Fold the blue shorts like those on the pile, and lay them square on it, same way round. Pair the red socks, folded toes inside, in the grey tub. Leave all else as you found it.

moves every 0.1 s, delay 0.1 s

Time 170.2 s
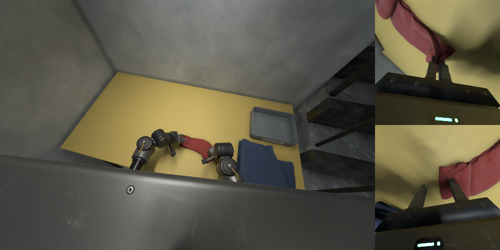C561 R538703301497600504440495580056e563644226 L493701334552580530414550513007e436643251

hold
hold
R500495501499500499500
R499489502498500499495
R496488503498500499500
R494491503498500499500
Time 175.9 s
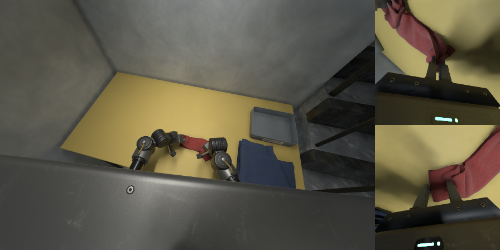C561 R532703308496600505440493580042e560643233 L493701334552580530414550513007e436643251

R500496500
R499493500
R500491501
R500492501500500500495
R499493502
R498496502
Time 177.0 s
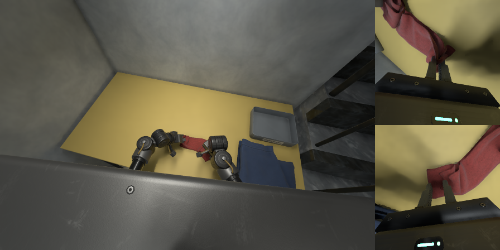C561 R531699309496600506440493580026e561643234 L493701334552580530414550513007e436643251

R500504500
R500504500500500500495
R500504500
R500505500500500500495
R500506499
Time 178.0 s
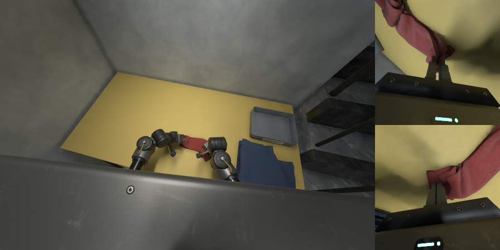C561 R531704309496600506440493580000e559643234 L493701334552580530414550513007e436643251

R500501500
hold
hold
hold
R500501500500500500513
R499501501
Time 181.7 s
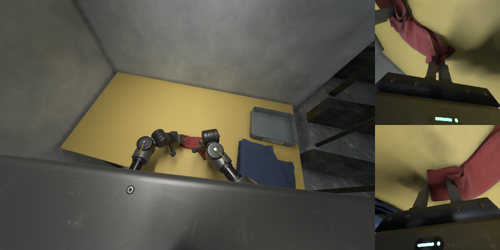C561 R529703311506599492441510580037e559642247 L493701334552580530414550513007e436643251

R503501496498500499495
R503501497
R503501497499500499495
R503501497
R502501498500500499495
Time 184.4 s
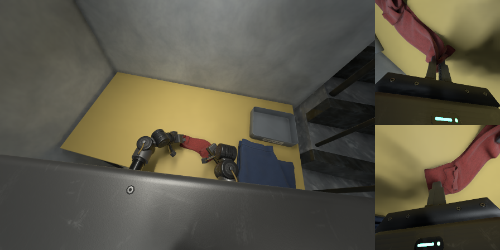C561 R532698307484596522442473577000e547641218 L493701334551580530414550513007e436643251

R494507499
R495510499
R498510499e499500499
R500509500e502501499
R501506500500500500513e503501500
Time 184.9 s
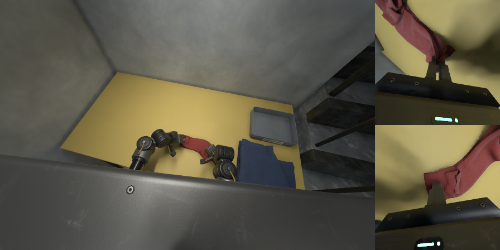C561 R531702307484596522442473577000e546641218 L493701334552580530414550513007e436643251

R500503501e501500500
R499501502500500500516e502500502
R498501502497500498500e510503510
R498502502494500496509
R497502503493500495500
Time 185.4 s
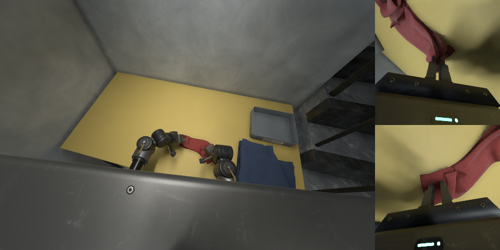C561 R531703308485597521442474577016e549642220 L493701334552580530414550513007e436643251

R498503503492500495510
R497502504493500495500
R497502504494500496510
R497501504496500497500
R497502504497500498510
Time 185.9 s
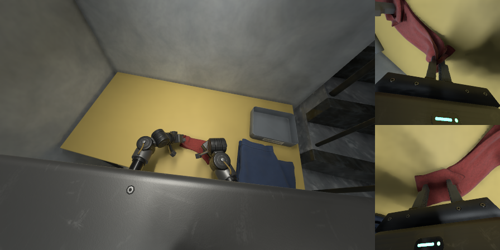C561 R529703310493599509441489580044e557643232 L493701334552580530414550513007e436643251

R496501505498500498500
R496501505498500499510
R496501505498500499500
R496501505498500499511
R495501505
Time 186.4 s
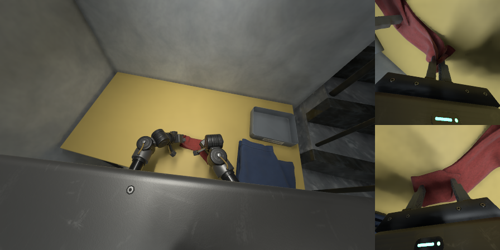C561 R527703312496600505440494580063e557643238 L493701334552580530414550513007e436643251

R496501505499500500510
R496501505
R496501505500500500508
R496501505500500500500
R496501505
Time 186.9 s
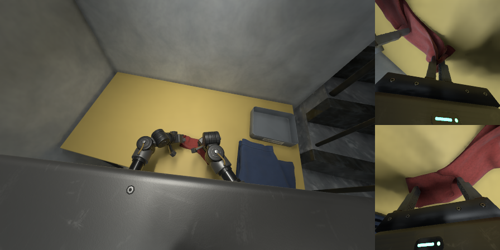C561 R525703315497600503440496580092e556642242 L493701334552580530414550513007e436643251

R496501504500500500500
R497501503
R498501502500500500500
hold
hold
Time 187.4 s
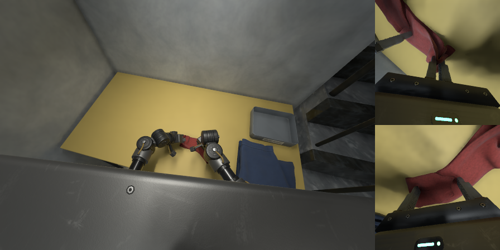C561 R524703316498600502440497580092e555642244 L493701334552580530414550513007e436643251

hold
R500494499
R501486498500498500500
R502480496500497500500
R504477495500495500500
R508479492501493500500
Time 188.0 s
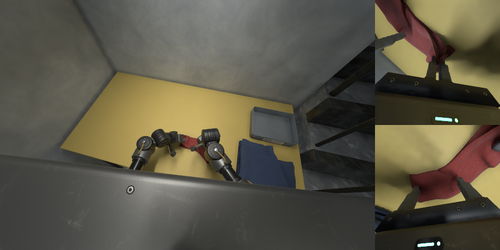C561 R525698315498600502438497579092e557642244 L493701334552580530414550513007e436643251

R511482490501490500503
R514485488502487500500
R516487487502484500500
R518488487503482500500
R519490486503481500503
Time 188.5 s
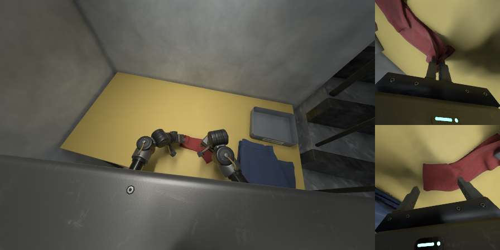C561 R531689310497600505423495563095e565643239 L493701334552580530414550513007e436643251

R518492487503481500500
R518493487503481500500
R517493488503481500500
R516494488503481500503
R513495489503482499500
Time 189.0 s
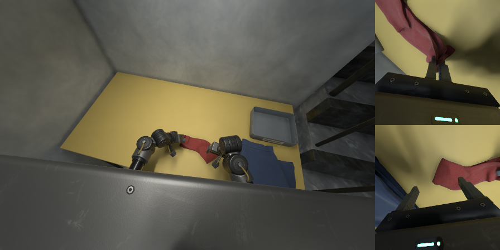C561 R540685303494599510406491534101e567643226 L493701334552580530414550513007e436643251

R512495490503483499500
R512495491503484499500
R512496491502484499500
R511496490502484499500
R510495491503483499504
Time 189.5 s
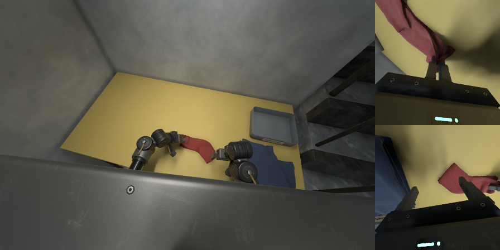C561 R546682298492599512400492504101e565643217 L493701334552580530414550513007e436643251

R510496491503483499500
R510496492502483499505
R510497491502483499500
R509497492503484498506
R508497492503484498500
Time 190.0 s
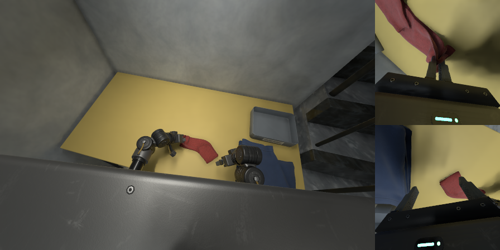C561 R551680294489598514404493474103e558641210 L493701334552580530414550513007e436643251

R508497493503483498500
R508498493502483499500
R507498493502484499500
R506499494502485499500
R505499495502487498500
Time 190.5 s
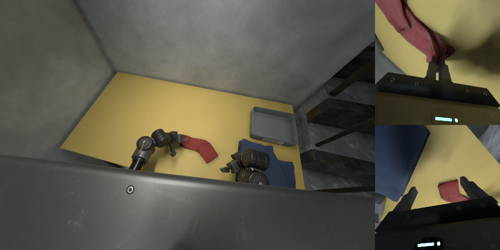C561 R555679290487598515415497447107e551640206 L493701334552580530414550513007e436643251

R504500497502490498500
R502500498501493499500
R501500499
R500500500500499500500
R500500500
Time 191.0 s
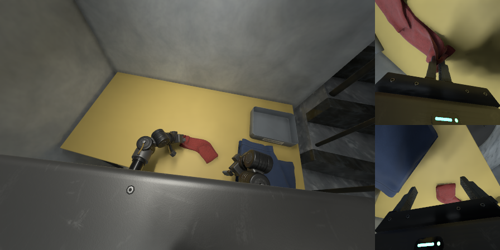C561 R556679289487598516423500436107e548639205 L493701334552580530414550513007e436643251

hold
hold
L501496500500501501500
L502493499501501502500
L505488499502502503500
L507485497502503503500
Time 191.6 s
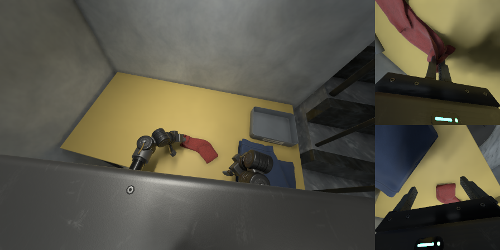C561 R556679289487598516423500436107e548639205 L494699334550581530414548514007e436643251

L510483496502505504500
L512483495502506505500
L516484495502507506500
L519485494502509506500
L521487493503510506500
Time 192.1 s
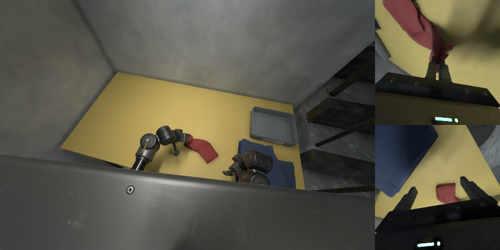C561 R556679289487598516423500436107e548639205 L500691332546584529412540524008e439643251

L522489492503511506500
L522493491503512506500
L521496492503512505500
L520500491503512505500
L519502490502512505500
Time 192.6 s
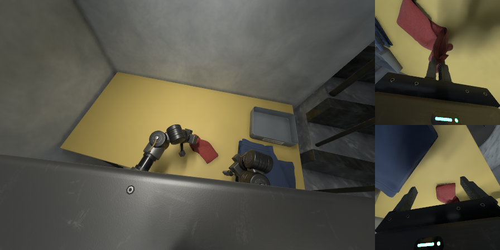C561 R556679289487598516423500436107e548639205 L510687328543587525415530543007e441643255

L519504489503512505500
L518505489503512505500
L517507488503512505500
L516507490503512505500
L515510490504511504500
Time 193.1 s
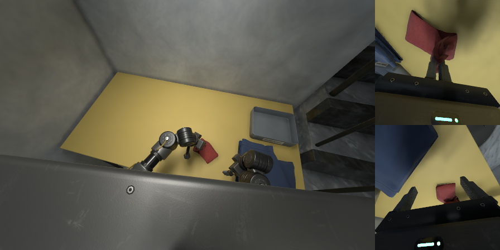C561 R556679289487598516423500436107e548639205 L519689323540589521423521560007e442642261

L514512490504511504500
L511515490504510503500
L510515492503509503500
L506514494502507502500
L505509496502504502500
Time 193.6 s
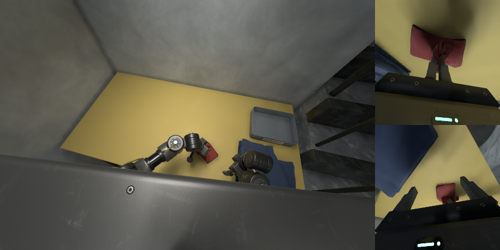C561 R556679289487598516423500436107e548639205 L525696318537591520434511574007e440641267

L502506497501502501500
hold
hold
hold
L500500500500500500515
hold
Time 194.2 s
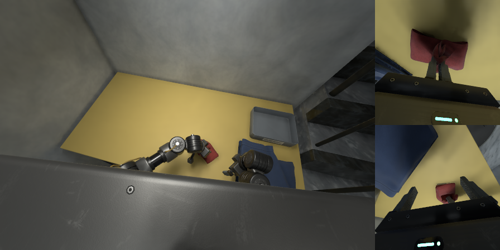C561 R556679289487598516423500436107e548639205 L526699317537591520436509577007e440640269

hold
hold
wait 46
L501500499500500500516
L503500497
L505500494500500500524
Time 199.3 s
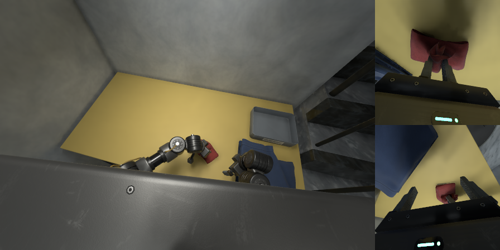C561 R556679289487598516423500436107e548639205 L526699317536591520436509577026e440640269

L505500493
L506500492
L507500491
L508501490
L508501490
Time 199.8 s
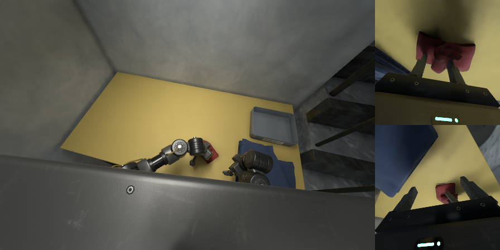C561 R556679289487598516423500436107e548639205 L529699313537591520436509577050e441640268

L507501491
L506501493
L504501495
hold
hold
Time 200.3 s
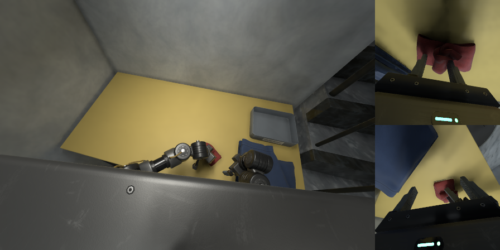C561 R556679289487598516423500436107e548639205 L532699309536591520436509577050e443641267

hold
L500496500
L499491501
L498485502499500501500
L498481503498500502500
L498479504496499503500
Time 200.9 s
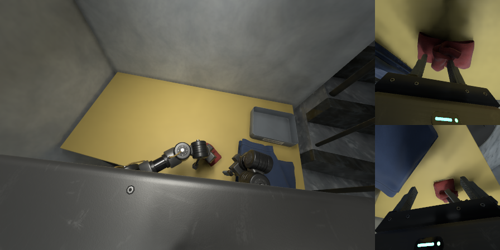C561 R556679289487598516423500436107e548639205 L532696310536591519436509577050e443641266

L498480504494499503500
L498486503495499502500e517498497
L499494501e504496512
Le494496523
Le494495524
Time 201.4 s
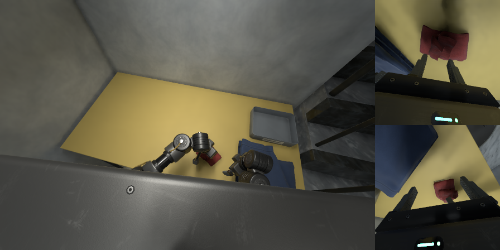C561 R556679289487598516423500436107e548639205 L531688311533593514435512575050e450640265

L499500501499500500495e496494523
L498498503496499501500e508495512
L496496504493499501500
L497497502494499501495e513496505
L499499500e499493520
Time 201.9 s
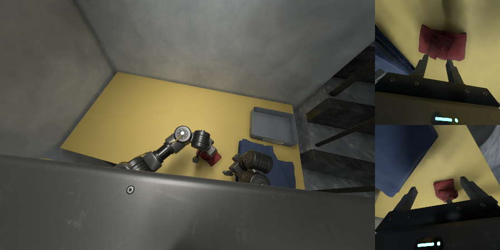C561 R556679289487598516423500436107e548639205 L530687312532594510434514574045e452638272

Le490491531
Le489490532
Le489488532
Le490486533
Le490484533
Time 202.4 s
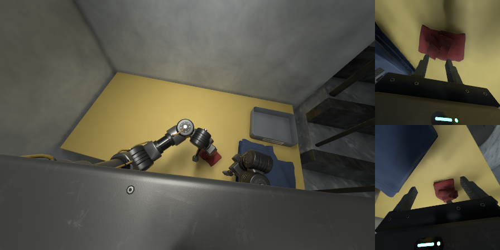C561 R556679289487598516423500436107e548639205 L530687312531595508434515573041e449633285

Le492482533
L500500501500500500495e493480533
L496500502497500500500e494480530
L491499506494499500500e494484522
L486499510491499500500
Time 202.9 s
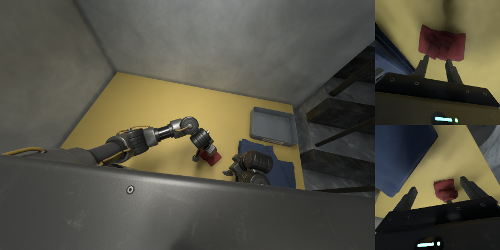C561 R556679289487598516423500436107e548639205 L530687313531595508433516573039e445624301

L483499512490499500495
L483499512491499500500
L486499510493500499495
L491500506496500499500
L496500503498500500495
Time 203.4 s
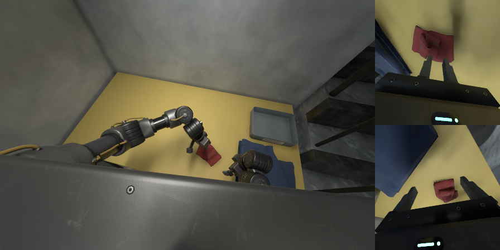C561 R556679289487598516423500436107e548639205 L522687318531595494432526569026e441621306

L499500500
L500500500500500500495
L500500500
L500500500500500500495
hold
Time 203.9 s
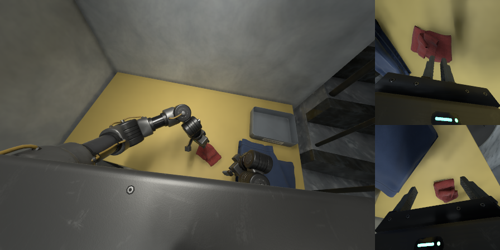C561 R556679289487598516423500436107e548639205 L521687319532595493432528568016e440620307

L500500500500500500497
hold
L500500500500500500497
hold
hold
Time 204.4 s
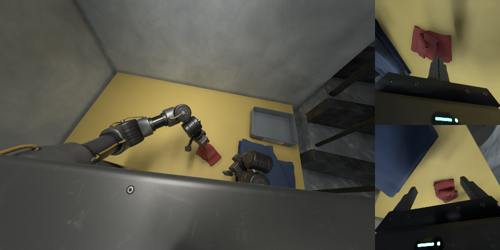C561 R556679289487598516423500436107e548639205 L521687319532595493432528568000e440620307

L500501499500499500500
L499503499499498499500
L498507498497496499500
L497510498496494498500
L498512497496493498500
L498512497497494498500
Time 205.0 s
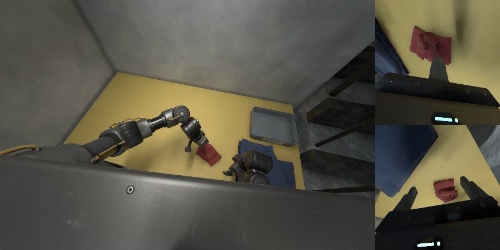C561 R556679289487598516423500436107e548639205 L521690318533594491429531564000e439622305

L500512498497496498500
L500513498498497498500
L500513499
L501513498499499499500
L501513498499500499500
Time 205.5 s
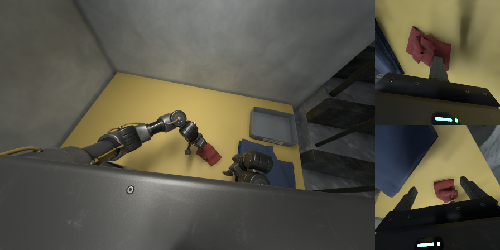C561 R556679289487598516423500436107e548639205 L520696317537592490426536557000e437625302

L501513498
L502512499500500499500
L502509500
L501505500
L500502500
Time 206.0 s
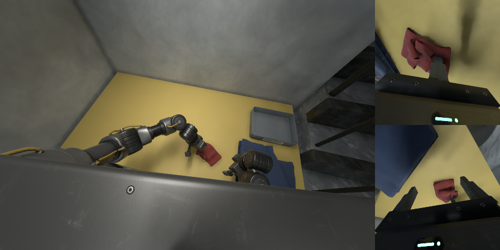C561 R556679289487598516423500436107e548639205 L521702316538592488427538557000e439626300

hold
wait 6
L500501500
L500502500
L500503500
L500503499500500500513
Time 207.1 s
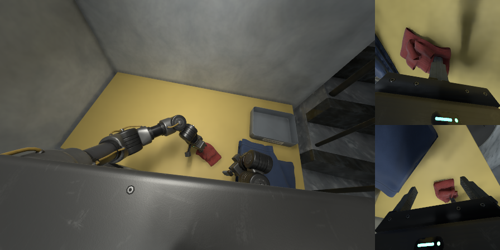C561 R556679289487598516423500436107e548639205 L521703316538592489427538557000e439626300

L501502499
L501502499500500500515
L500503499
L501503499500500501510
L502502498
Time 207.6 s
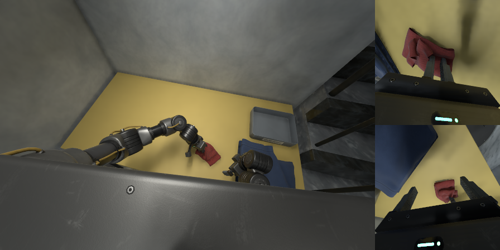C561 R556679289487598516423500436107e548639206 L522702316539592489427538557020e439626300

L502503498500500501511
L503503497503500505500
L502505497506500509511
L504505496507500510500
L504505496506500509511
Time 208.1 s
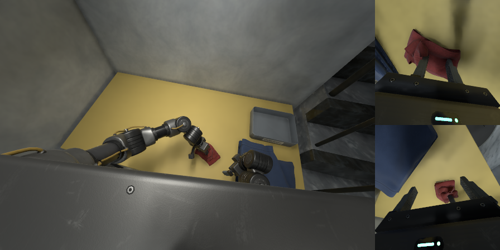C561 R556679289487598516423500436107e548639205 L524702315531595494424529559043e442626300

L504504496505500507500
L503504497504500505511
L504503496503500504500
L504503496502500504507
L505503495502500503500
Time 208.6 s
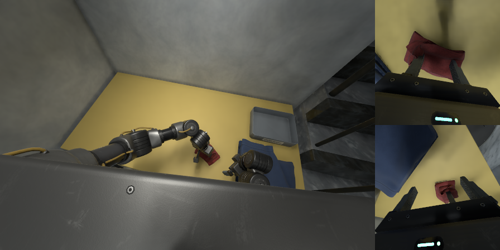C561 R556679289487598516423500436107e548639205 L526702313521598502422516560069e449626299

L504503496
L504502496501500501500
L503502497
hold
hold
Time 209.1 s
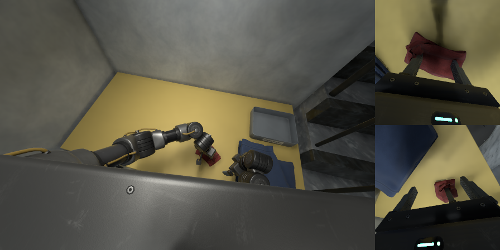C561 R556679289487598516423500436107e548639205 L528702311518598504421512561070e453626297

hold
L501502498499500500510
L502502498499500500520
L504502497500500500500
L503502497501500501513
L504502496
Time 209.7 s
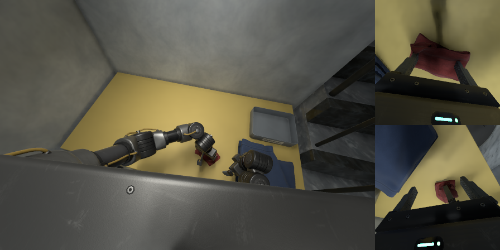C561 R556679289487598516423500436107e548639205 L529702311517598505421511561096e454626297

L504503497500500501510
L505502496
L504502496500500501500
L504502496500500500500
L504502496
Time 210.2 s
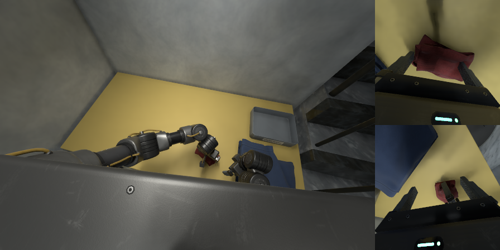C561 R556679289487598516423500436107e548639205 L531702309515599506421508561110e457625296

hold
L502502498
hold
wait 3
L500495499
L500487500e499499504
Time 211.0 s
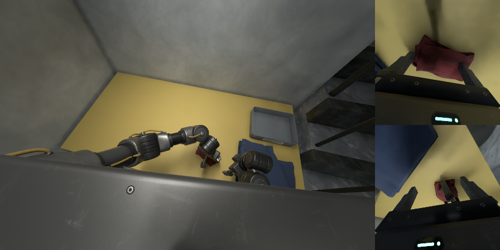C561 R556679289487598516423500436107e548639205 L532703308514599507421508561110e458625295

L499478500e498498505
L496472502
L486466504499500497500
L476464508499499495500e475493518
L467469510500499495500e464484532
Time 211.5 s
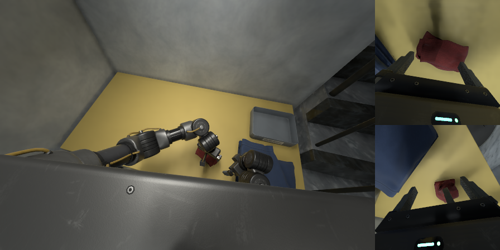C561 R556679289487598516423500436107e548639205 L529691309517598506421510561110e456625297

L463476510500500497500e459478537
L462483508500501497500e457479530
L463485506e456479525
L461487504500500498500e454478522
L460489502500500498500e453477519
